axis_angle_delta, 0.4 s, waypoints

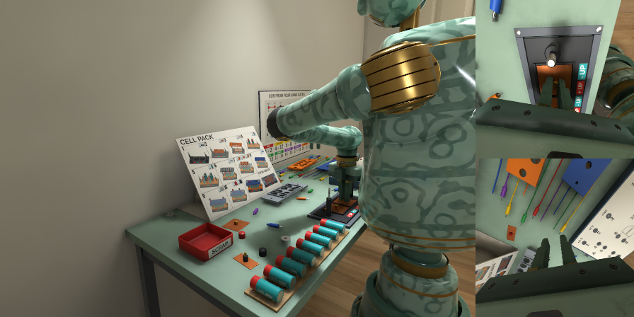R 420 -383 157, 1 0 -100, -79 -62 0, 22. L 226 -136 29, 0 1 -100, -93 37 0, 11. Base. Camera 21 779 388, 57 -79 -22, -82 -58 -5

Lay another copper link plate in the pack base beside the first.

right position: 0.0 0.0 0.0
left position: -0.1 0.1 0.0; rotation: -0.99 0.16 0.00 0.5; gripper: 2.2
base: 0.0 0.0 0.0
